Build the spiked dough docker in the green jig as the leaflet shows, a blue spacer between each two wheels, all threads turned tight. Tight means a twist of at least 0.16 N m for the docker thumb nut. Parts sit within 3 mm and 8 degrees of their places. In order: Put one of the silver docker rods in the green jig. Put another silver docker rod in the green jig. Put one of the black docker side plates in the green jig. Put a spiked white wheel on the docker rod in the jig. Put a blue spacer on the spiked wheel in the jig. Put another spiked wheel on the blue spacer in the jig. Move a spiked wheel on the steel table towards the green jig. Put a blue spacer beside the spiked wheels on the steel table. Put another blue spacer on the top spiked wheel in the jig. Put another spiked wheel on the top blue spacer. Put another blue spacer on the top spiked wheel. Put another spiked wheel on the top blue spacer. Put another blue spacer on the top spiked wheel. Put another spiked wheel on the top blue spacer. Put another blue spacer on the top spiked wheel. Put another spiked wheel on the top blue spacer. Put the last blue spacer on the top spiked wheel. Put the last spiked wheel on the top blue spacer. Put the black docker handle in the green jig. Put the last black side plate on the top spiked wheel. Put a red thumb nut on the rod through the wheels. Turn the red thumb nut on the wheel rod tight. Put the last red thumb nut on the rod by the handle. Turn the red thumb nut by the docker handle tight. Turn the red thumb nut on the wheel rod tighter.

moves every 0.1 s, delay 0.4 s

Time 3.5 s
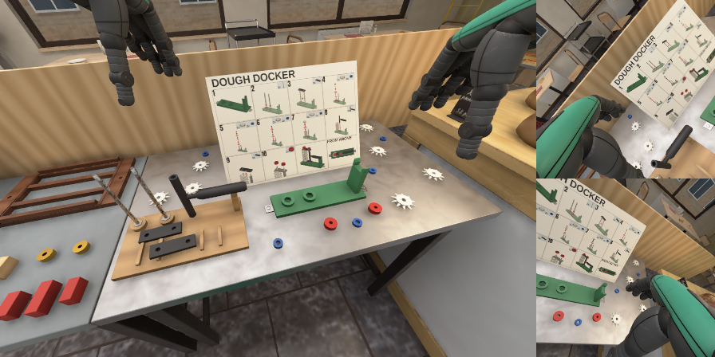C544 R553531307501600501514499599096t515488623i521606624m504606625r487607622l472604602e617515243 L458521325500600500487500401096t515512623i521394624m504394625r487393622l472396602e387513269 E508528

hold
Lm500502500
Li498500500m500519499r500511501l500502501
Li496500500m500544485r500542494l502524507
Li495500500m501554462r502563467l506554496
Lm502540457r503550448l507560468
Li498500500m502516470l505537455
Lm501504488l501510466
Lm500501494l500500486
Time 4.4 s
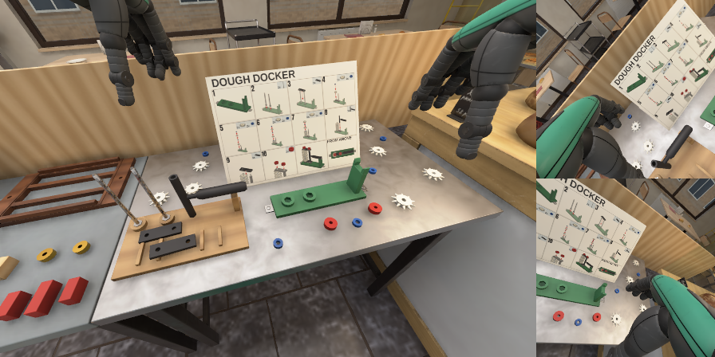C544 R553531307501600500514499599096t515488623i521606624m504606625r487607622l472604602e617515243 L458521325500600500487500401080t515512623i517394624m504440608r488439612l474425609e387513269 E508528

Li500501500m500500496r500499495l500499494
L495504499500502500500t500494502i500506502m500500497
L487512497500506500500t500489501i500511501
L477521495500511500500t500489501i500515501
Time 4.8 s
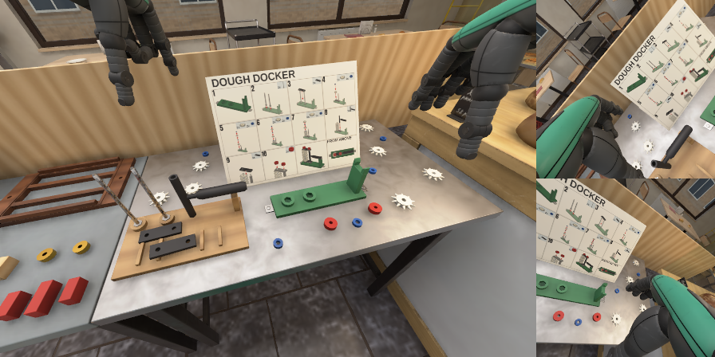C544 R553531307501600500514499599096t515488623i521606624m504606625r487607622l472604602e617515243 L458521325500600500487500401072t515512623i515395624m506456578r490461570l478462563e387513269 E508528

L469528494500515500500t500489500i500511500
L464532494500517499500t500489500i500510500
L462534493500518499500t500488500i500511500
L467533494500517500500t500489500i500511500
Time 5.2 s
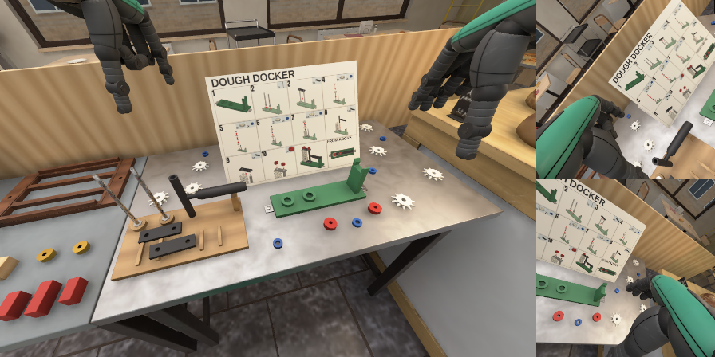C544 R553531307500600500514500599096t515488623i521606624m504606625r487607622l472604602e617515243 L453526324499600500479499402055t515502625i515407626m506456575r490460566l479461560e382518264 E508528

L474531495500514500500t500490500i500511500
L483529497500509500500t500490500
L490528498500504500500t500491500i500506500
L496520499t500498499i500507499m500500499
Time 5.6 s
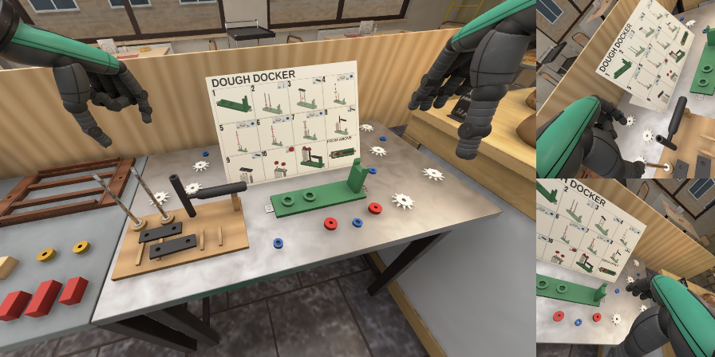C544 R553531307501600500514499599096t515488623i521606624m504606625r487607622l472604602e618515243 L438540321500600500455500411035t515488625i515421626m506456575r490460566l479461560e373529247 E508528

L499509500t501483496i502522494m500500497r500499498l500500498
Lt500497500i500501500m500499500r500499500l501500500
Lt501489498i501507498m500500499r500500499l500500499
Lt499506502i498489503m500500502r500500501l500500501
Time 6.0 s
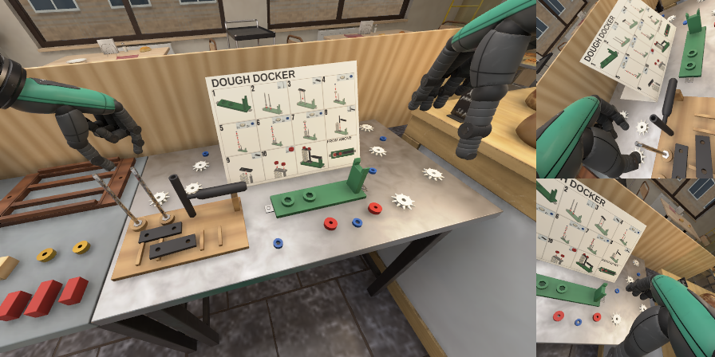C544 R553531307501600500514500599096t515488623i521606624m504606625r487607622l472604602e617515243 L433551320500600500448500415020t515478624i516430626m506457574r490460566l479461560e371532238 E508528

L500504500
L499513501500501500500m500500501
L498519502500502500500t500502500
L499520502
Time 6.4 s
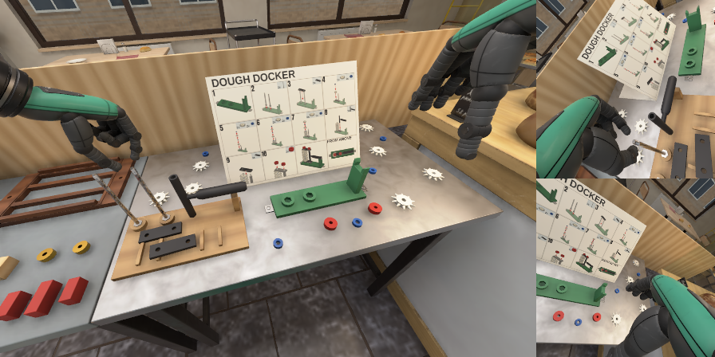C544 R553531307501600500514499599096t515488623i521606624m504606625r487607622l472604602e617515243 L433552320500600500448500415007t516469623i516439624m506456573r490460565l479461559e371533238 E508528

L499518500
L500515499
L500509500
L500504500
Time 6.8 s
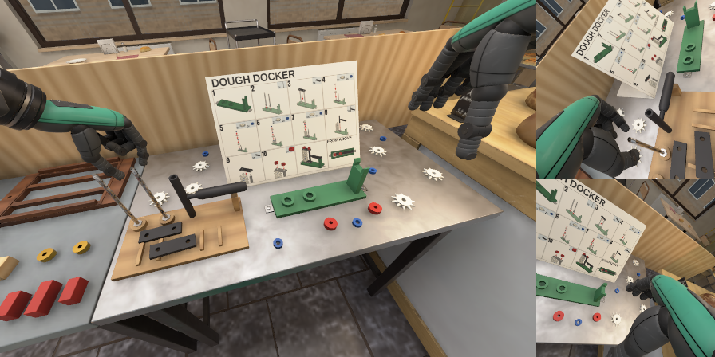C544 R553531307501600500514499599096t515488623i521606624m504606625r487607622l472604602e617515243 L432559321500600499446499416017t515475624i515431626m506456574r490459566l479461560e371533236 E508528

hold
hold
Lt500499500i500503499
Lt500495500i500507499
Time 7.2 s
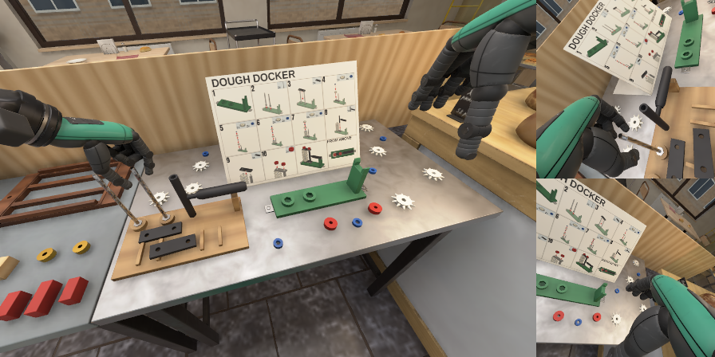C544 R553531307501600500514499599096t515488623i521606624m504606625r487607622l472604602e617515243 L432563321500600500446499416017t515475624i515431626m506456574r490459566l479461560e371534235 E508528

hold
Lt500495500i500504500
Lt500496500i500504500
Lt500496500i500504500
Lt500496500i501504500
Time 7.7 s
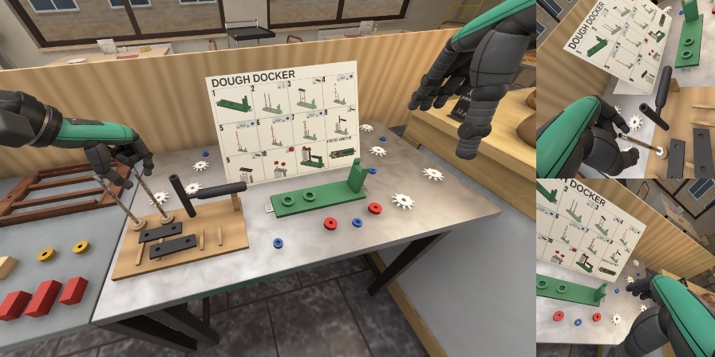C544 R553531307501600500514499599096t515488623i521606624m504606625r487607622l472604602e617515243 L432563321500600500446500416010t515472624i515436625m506456574r490459566l479461560e371534235 E508528

Lt500496500i501504500
Lt500496500i501504500
Lt500496500i500504500
Lt500495500
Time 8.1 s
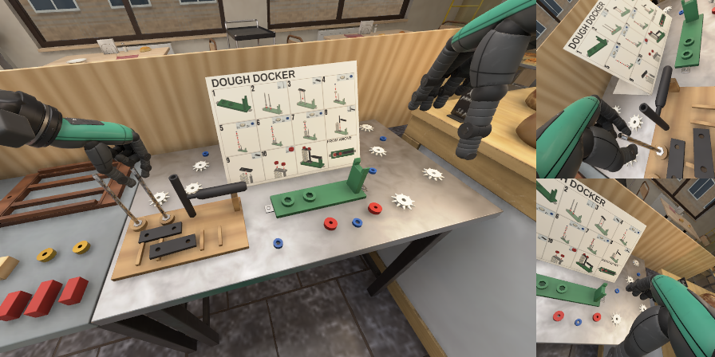C544 R553531307501600500514499599096t515488623i521606624m504606625r487607622l472604602e617515243 L432563321500600500446500416003t515467624i516441625m506456574r490459566l479461560e371534235 E508528

Lt500497499i500503499
Lt500493497i501508497m500500497r500500497l500500498
Lt501492497l501500497
Lt501491497i502509497m500500497r500500497
Lm500500497r500500497l501499497
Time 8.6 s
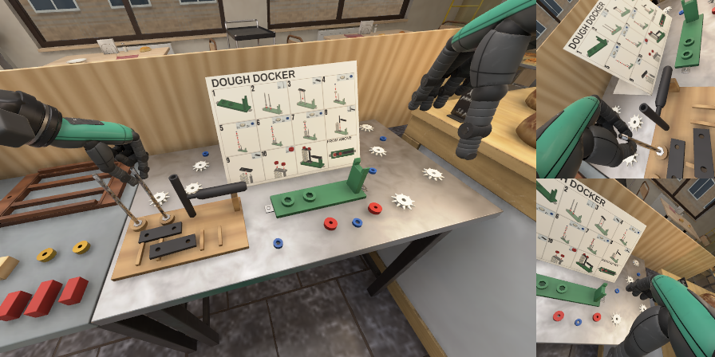C544 R553531307501600500514499599096t515488623i521606624m504606625r487607622l472604602e617515243 L432563321500600500446500416000t515463625i516443626m506456574r490459566l479461560e371534235 E508528

Lm500500497
Lm500500497r500500497l500500498
L500493500m500500497r500500497l500500498
L500484499
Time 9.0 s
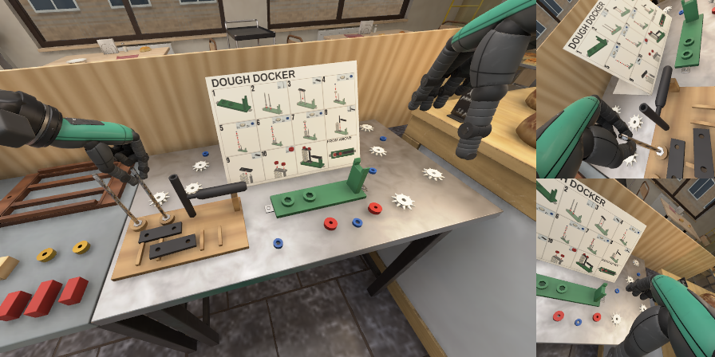C544 R553531307501600500514499599096t515488623i521606624m504606625r487607622l472604602e617515243 L432563321500600500446500416000t515463624i517445625m506456570r490459562l479461556e371534235 E508528

L509479496m500500497r500499497l500499498
L521481490
L534485484m500500497r499499498l500499498
L543489480
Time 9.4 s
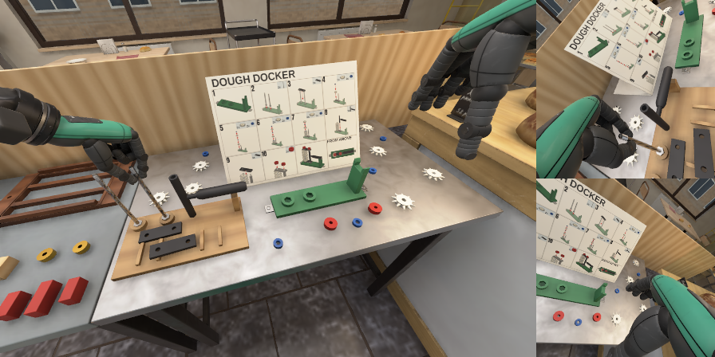C544 R553531307501600500514500599096t515488623i521606624m504606625r487607622l472604602e617515243 L432560321500600500446500416000t515463624i517445625m506456567r491460559l479460554e371533235 E508528

L547491477
L548491477m500499499r500498499l500499499
Re499500500 L549491480e511486535
L550492483e517482542
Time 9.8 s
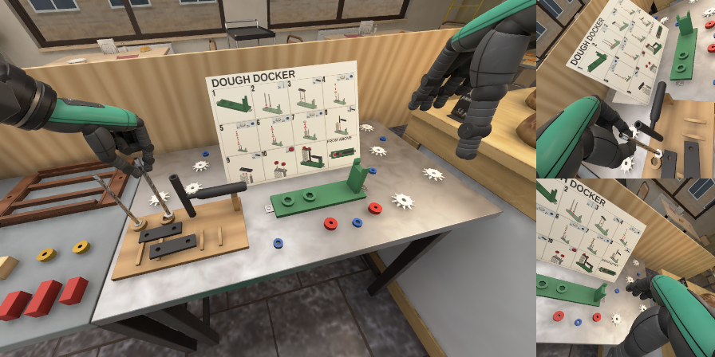C544 R553531307501600500514499599096t515488623i521606624m504606625r487607622l472604602e617515243 L445554315500600500446500416000t515463624i517445625m506456564r490458557l478459551e372531241 E508528

Re500500499 L551495493e523479546
L551499505500499500500e531480551
L548502519e535484549
R500498500 L545504528e536488542
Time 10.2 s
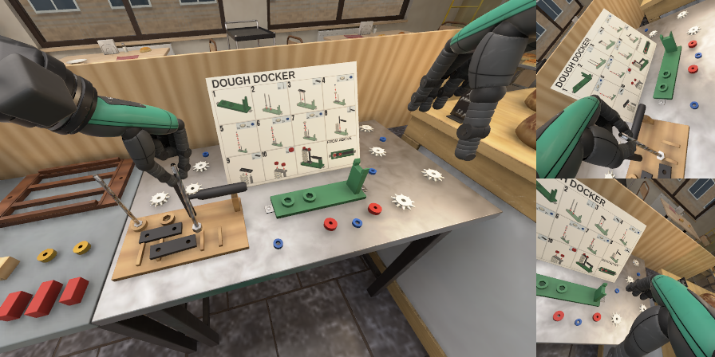C543 R553531308501600501514499599096t515488623i521606624m504606625r487607622l472604602e617516243 L466551307500600500446500416000t515463624i517445625m506455563r490457556l478458551e377527257 E508528

L541506533500500499500e536492536
L540506535
L538506534t502491497
L536506533
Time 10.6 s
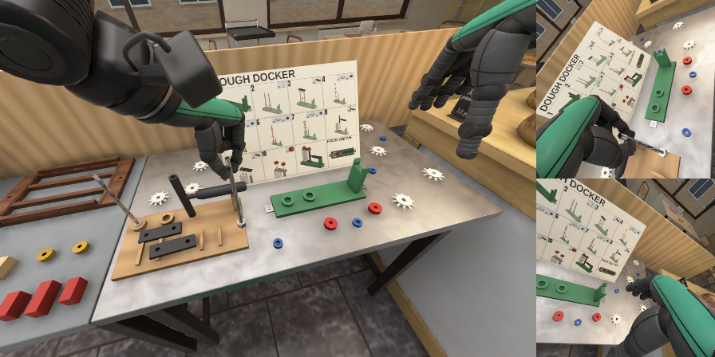C544 R553531307501600500514500599096t515488623i521606624m504606625r487607622l472604602e617515243 L486551313499600500447499415000t515463624i517445625m506455563r490457556l478458550e391519277 E508528

L528508526
L517512517
L507511509501499499500
hold
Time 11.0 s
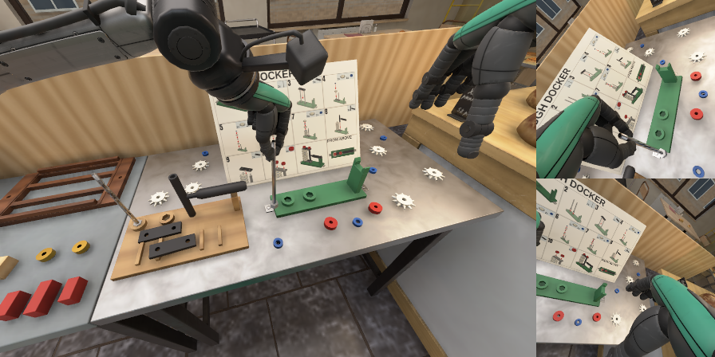C544 R553530307501600500514499599096t515488623i521606624m504606625r487607622l472604602e617515243 L503553327499600499447499415000t515463624i517445625m506455563r490457556l478458550e407517289 E508528

hold
L500499500
hold
L500501500501499499500
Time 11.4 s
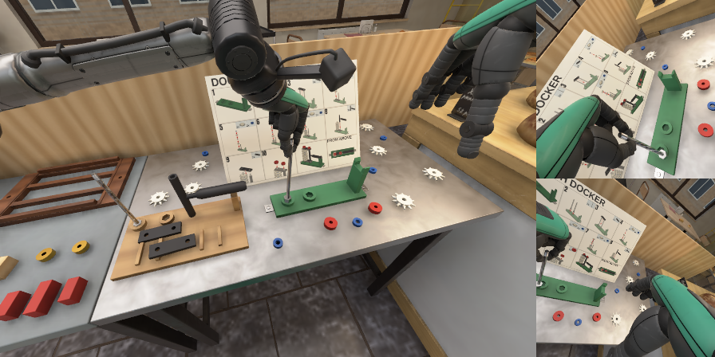C544 R553530307501600500514499599096t515488623i521606624m504606625r487607622l472604602e617515243 L508557332500600500448500415000t515463624i517445625m506455563r490457556l478458550e412518292 E508528

L499502502501496498500
L498504503502494497500
L498504503502494497500e497499498
L499503502501496498500
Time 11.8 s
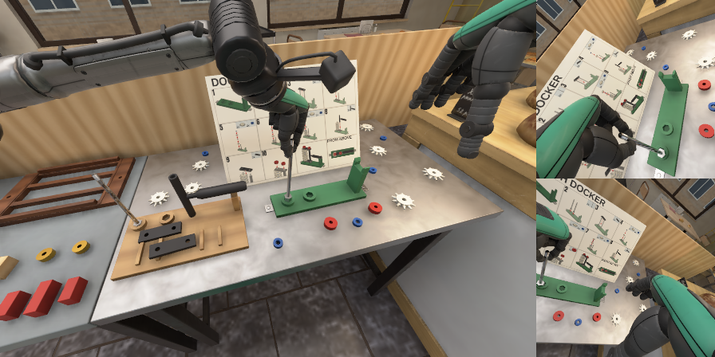C544 R553530307501600500514499599096t515488623i521606624m504606625r487607622l472604602e617515243 L508557332500600501448501414000t515463624i517445625m506455563r490457556l478458550e412519292 E508528

Lt503492498
L500502499
L500503499
L499505500
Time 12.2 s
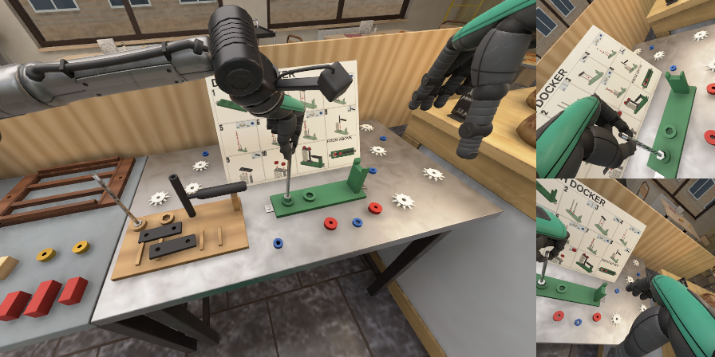C544 R553531307501600500514499599096t515488623i521606624m504606625r487607622l472604602e617515243 L508560333504600503455504411000t515463624i517445625m506455563r490457556l478458550e411519292 E508528

L499506500
L500506499
L500498500
Lt500492497
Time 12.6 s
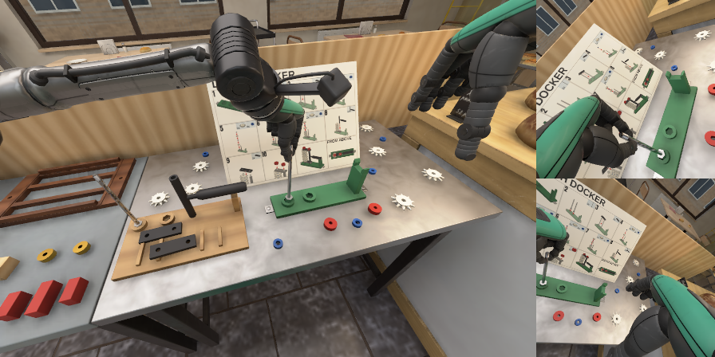C544 R553531307501600500514500599096t515488623i521606624m504606625r487607622l472604602e617515243 L508561333504600503455505411000t517463624i517445625m506455563r490457556l478458550e411520292 E508528

Lt498494498
L500500499i500505498
hold
hold
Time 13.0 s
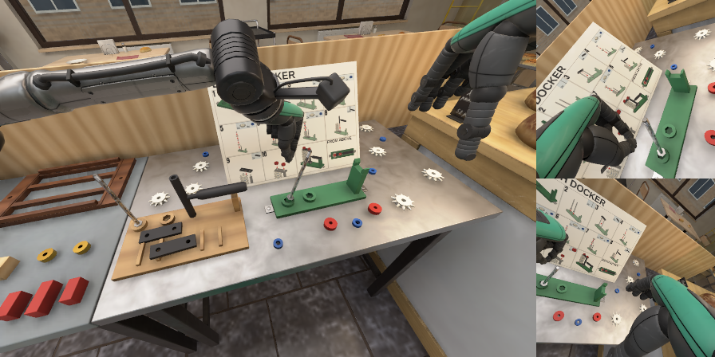C544 R553531307501600500514500599096t515488623i521606624m504606625r487607622l472604602e617515243 L507561333504600503455504411000t518460623i517448624m506455563r490457556l478458550e410520292 E508528

hold
Lt499501501i500498501m500501512r500503511l501503509
L500498499t499499501i500500501
L500495499t499497501i500502501r500502508
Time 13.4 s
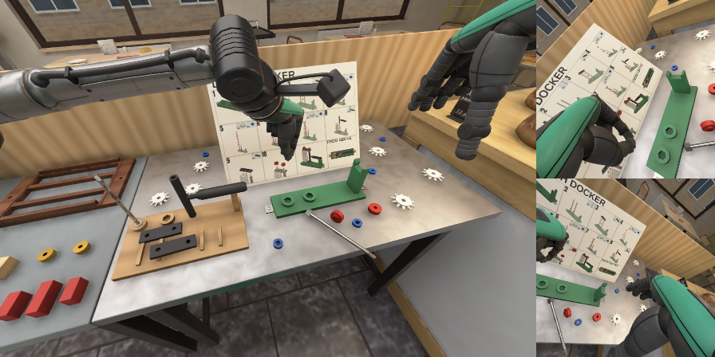C544 R553531307501600500514499599096t515488623i521606624m504606625r487607622l472604602e617515243 L508561333504600503455504411000t516459623i517448624m506455563r490457556l478458550e411520292 E508528

L500495500t500498499i500502499m500500502
L500497500t500492497i501508497m500500498r500500498l500500499
Lt500493498i501506498m500500497r500500497l501500497
Lt500494499i501505499m500500497r500500497
